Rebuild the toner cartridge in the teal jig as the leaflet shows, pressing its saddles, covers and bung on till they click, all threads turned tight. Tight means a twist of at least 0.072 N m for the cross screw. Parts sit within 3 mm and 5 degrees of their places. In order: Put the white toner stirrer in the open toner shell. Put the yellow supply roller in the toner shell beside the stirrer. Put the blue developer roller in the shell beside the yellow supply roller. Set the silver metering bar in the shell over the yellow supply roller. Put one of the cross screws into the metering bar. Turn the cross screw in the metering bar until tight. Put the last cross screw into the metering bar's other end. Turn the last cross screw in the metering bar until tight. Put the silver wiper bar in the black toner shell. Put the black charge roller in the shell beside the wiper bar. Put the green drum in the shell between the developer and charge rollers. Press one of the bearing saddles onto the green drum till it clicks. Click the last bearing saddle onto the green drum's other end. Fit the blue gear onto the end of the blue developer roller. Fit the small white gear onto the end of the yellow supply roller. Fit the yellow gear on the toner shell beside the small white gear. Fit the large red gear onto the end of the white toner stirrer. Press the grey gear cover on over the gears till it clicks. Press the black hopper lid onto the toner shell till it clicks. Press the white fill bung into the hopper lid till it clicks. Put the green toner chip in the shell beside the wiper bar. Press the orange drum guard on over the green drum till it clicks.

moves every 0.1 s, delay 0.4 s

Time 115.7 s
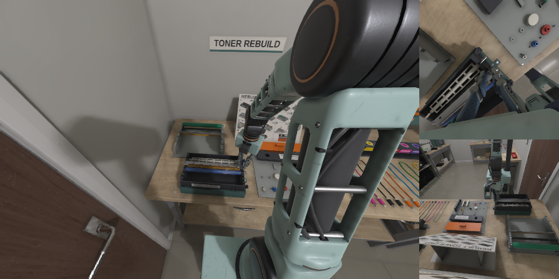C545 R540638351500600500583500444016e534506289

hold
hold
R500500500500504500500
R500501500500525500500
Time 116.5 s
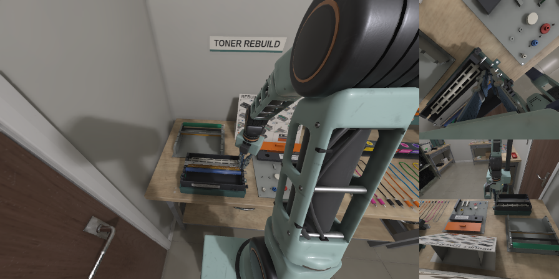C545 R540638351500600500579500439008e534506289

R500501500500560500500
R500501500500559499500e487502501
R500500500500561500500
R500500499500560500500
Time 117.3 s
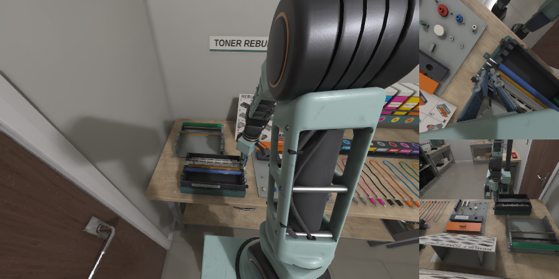C545 R540638351500600500426500433008e527507289

R500500500501560500500
R500500500500559499500e481505501
R500500500500556499500
R499500500500535500500
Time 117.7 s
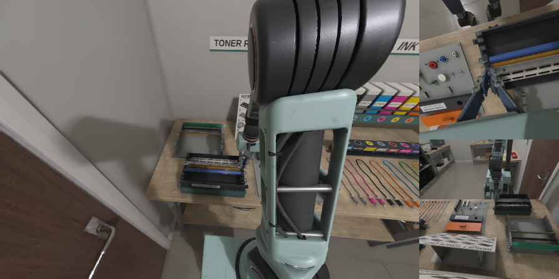C545 R541638351500600500401500516008e522508290

R500500500501513500507
hold
hold
hold
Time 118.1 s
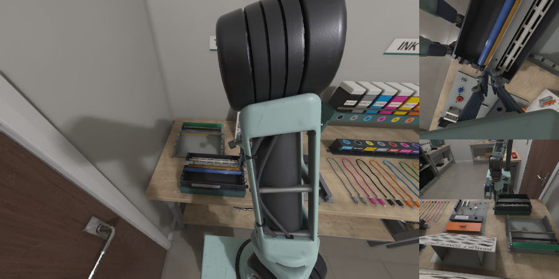C545 R541638351500600500445500583008e515510290

R500500500500495500500
R499494500499474500500
R500489500499453500500
R501488500500443500500e517492491
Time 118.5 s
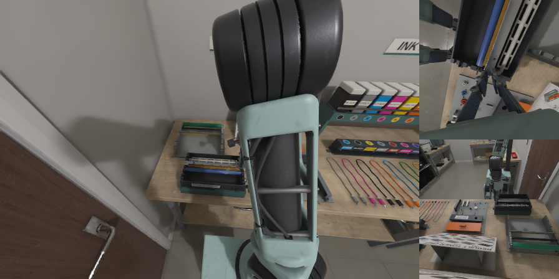C545 R541638351500600501449500586015e514510290

R500492500500441500500e514494493
R499496500500439500500e513496496
R500499500500440500500
R501500500500440500500
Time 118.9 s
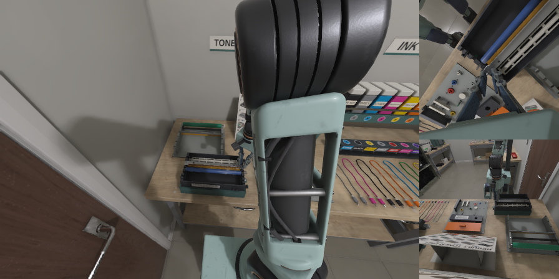C545 R540635351500600500416500554015e518508288

R500500500499441500500
R500500500499440500500
R500500500500440500500
R500502500500439500500
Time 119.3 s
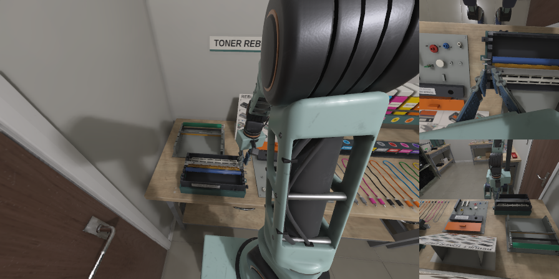C545 R540634351500600501405501468015e524506286

R500505500500441500500
R500509500500440500500e503502506
R500511500500441500500
R499509499499440500500
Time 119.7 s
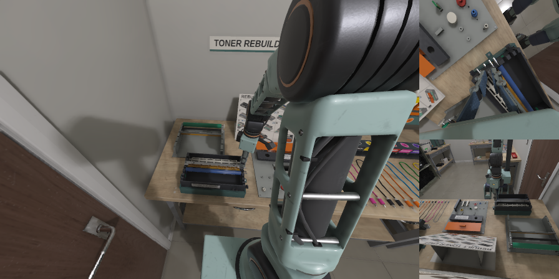C545 R540634351500600500466501406015e528505286

R500506500499444500500
R501502501500465500500
R500501499500487500500
hold
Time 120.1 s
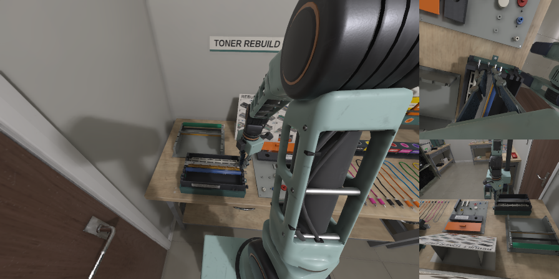C545 R540637351501600500552500415015e531506288

hold
R500501499500501500493
hold
hold
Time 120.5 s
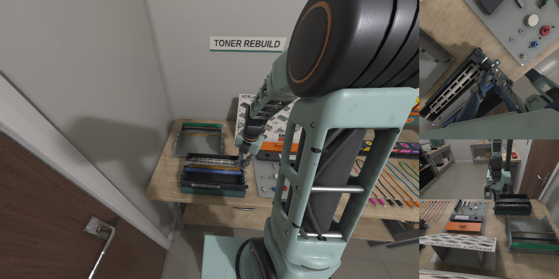C545 R540638351501600500583500444015e533506289

R500501500500500500500
R500501500500504500500
R500501500500525500500
R500501500500547500500
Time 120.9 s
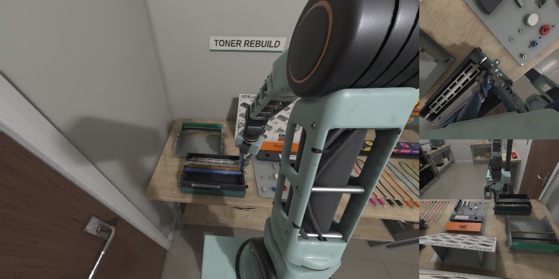C545 R540638351500600500583500444009e533506289

R500501500500558500500
R500501500500561500500e488502501
R500501500500561500500
R500501500500562500500
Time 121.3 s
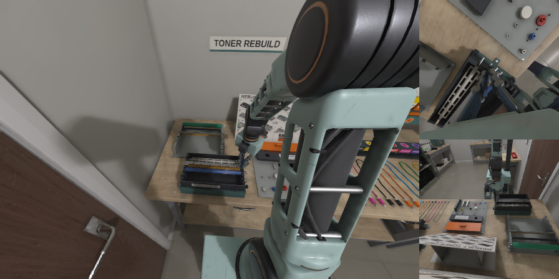C545 R540638351500600500567500426008e533506289

R500501500500560500500
R500501500500561500500
R500501500500561499500e485502502
R500501500500561499500
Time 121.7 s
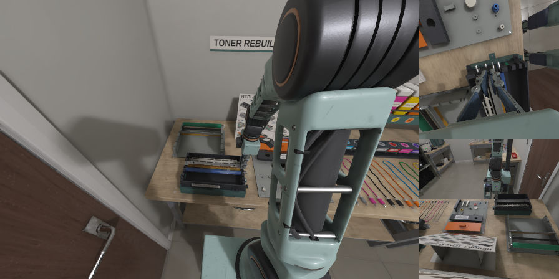C545 R540638351500600500485500401008e529507289

R500501500500560500500
R500501500500560500500e484504502
R500500500500560500500
R500500500501561499500
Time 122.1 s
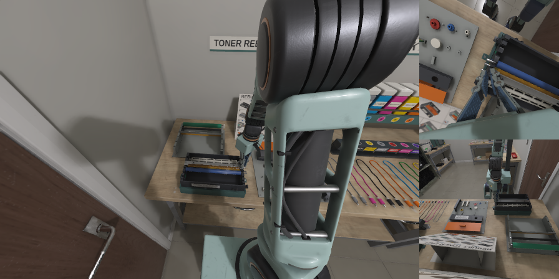C545 R540638351501600500413501451009e524507289

R500500500501559499500e479506502
R500500501500555500500
R500500501500535500500
R500500501500514500506
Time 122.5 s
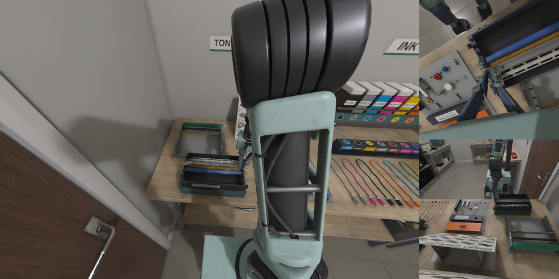C545 R541638350500600500407500538008e518509290

hold
hold
hold
R500500500500495500500
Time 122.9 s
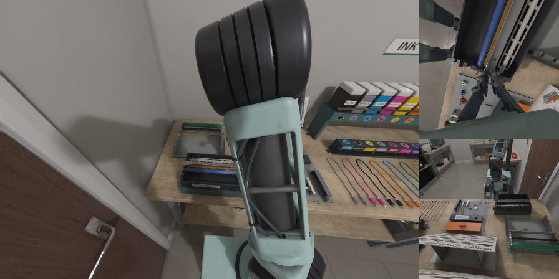C545 R540639351500600500448500586008e510511291

R500494500500475500500
R500488499500453500500
R500488499500442500500
R500492500500440500500e517494492
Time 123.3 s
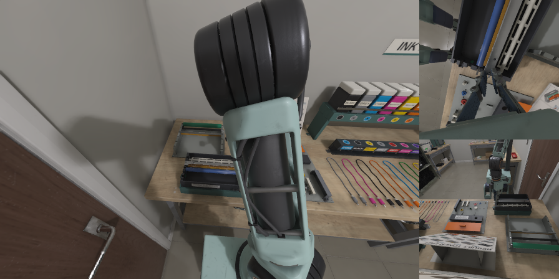C545 R540638351500600500448500586015e510511291

R500496501500439500500e513496496
R500498500500440500500
R500500500500441500500
R500501500499440500500
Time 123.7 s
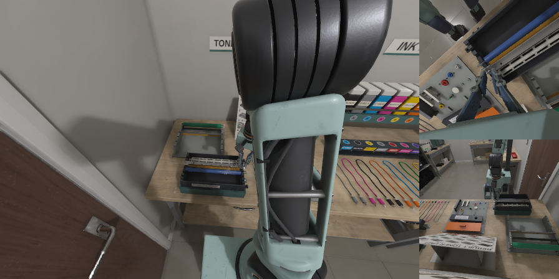C545 R540634351500600500406500534015e517508288

R500500500499440500500
R500500500500440500500
R500502500500441500500
R500505500500441500500e505501502
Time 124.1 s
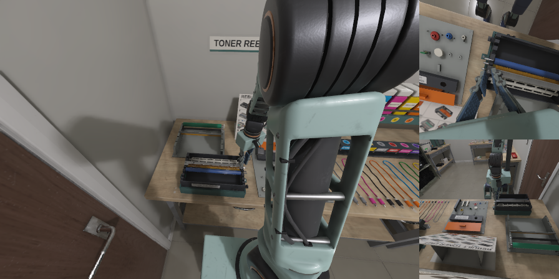C545 R540634351500600500415500447015e523506286

R500509500500440500500e504502505
R500511500500439500500e505502507
R500509500500441500500
R500506500500444500500
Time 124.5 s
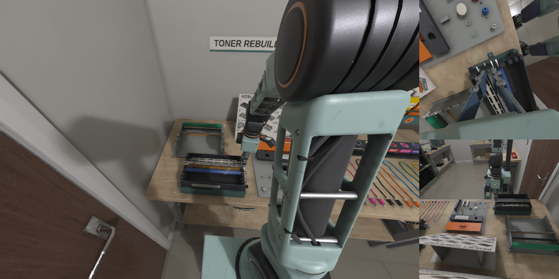C545 R540634351501600500487500401015e528506286

R500503500500466500500
hold
R500501498499498500500
hold
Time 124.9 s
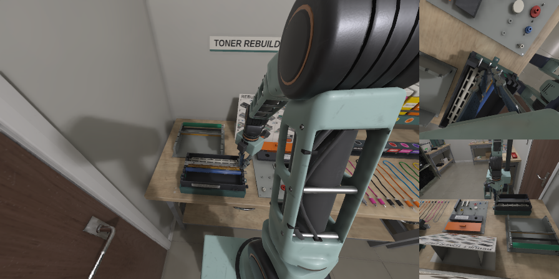C545 R540638351501600500569500428015e530506288

hold
R500501499500501500494
hold
hold
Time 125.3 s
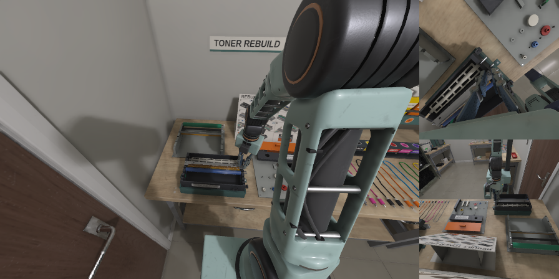C545 R540638351500600500583500444015e532506289

hold
R500501500500500500497
hold
R500501500500504500500
R500501500500525500500
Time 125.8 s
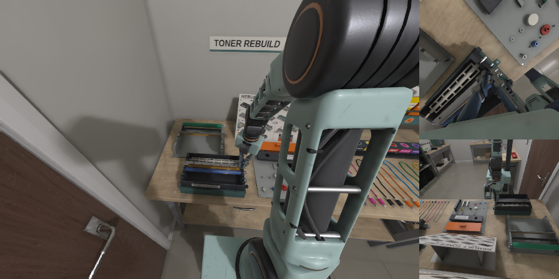C545 R540638351500600500583500444009e532506289

R500501500500547500500
R500501500500558500500
R501501500500560500500e487502502
R501501500500562500500
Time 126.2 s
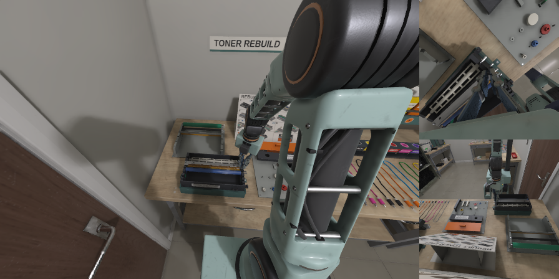C545 R540638351500600500582500442008e532506289

R501501500500562500500
R500501500500562500500
R500501500500561499500
R500501500500560499500
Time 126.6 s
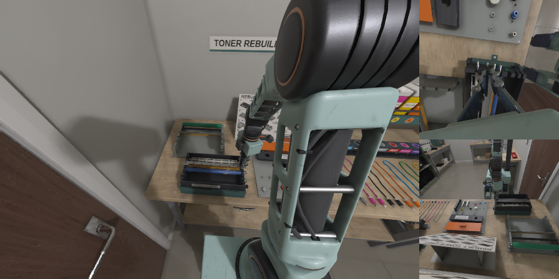C545 R540638351500600500519500402008e528507289

R500501499500560500500e483504502
R500501499500562500500
R500501499500561500500
R500501499500560500500
